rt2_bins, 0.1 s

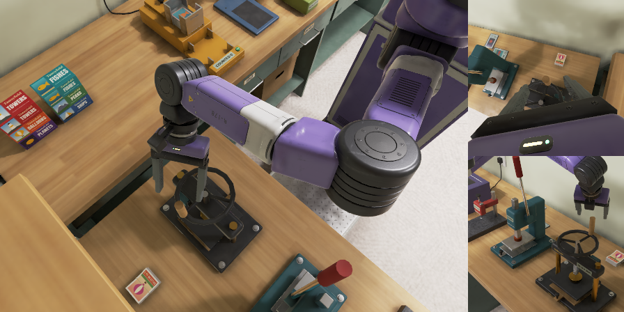R 834 -194 383, 42 25 -87, 51 -86 0, 84. Camera 924 56 1055, -32 -30 -90, -69 72 1

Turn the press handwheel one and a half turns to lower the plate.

0 124 126 140 129 127 128 50
